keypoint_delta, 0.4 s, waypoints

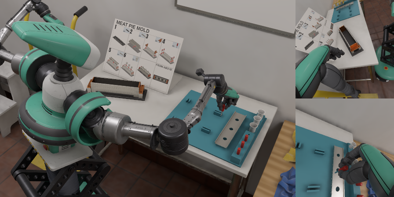R 347 959 1137, 1 100 1, 82 -1 58, 6, tips 15 34 124, 24 52 125, 7 57 126, -10 42 59, -22 40 54. L -457 876 1540, -5 97 -24, -98 0 21, 96, tips 15 12 123, 21 -106 124, 4 -106 125, -13 -107 122, -28 -104 102. Base. Camera 1105, 1 63 78, 100 -2 0

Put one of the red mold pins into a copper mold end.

R371500568506500501492500500t500505499i500499499m500497498r500500500l500500500 L500500500 B500500500
